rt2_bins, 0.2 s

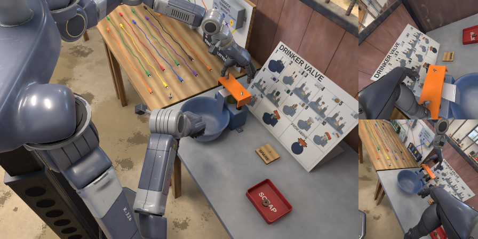R 361 -70 233, 0 0 -100, 72 70 0, 96, tips 16 -12 123, 24 105 124, 6 106 126, -10 40 66, -21 40 59. L 632 181 203, 0 0 -100, -86 51 0, 85, tips 15 4 125, 24 -97 126, 6 -97 126, -10 -40 66, -21 -39 59. Base. Camera 215 -581 978, 15 61 -78, 97 -25 -1

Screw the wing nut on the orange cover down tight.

0 128 128 128 128 128 128 0 128 128 128 128 128 128 128 128 128 128 128 128 128 128 128 132 130 128 128 128 128 29 128 128 128 128 128 128 128 128 128 128 128 128 128 128 128 128 128 128
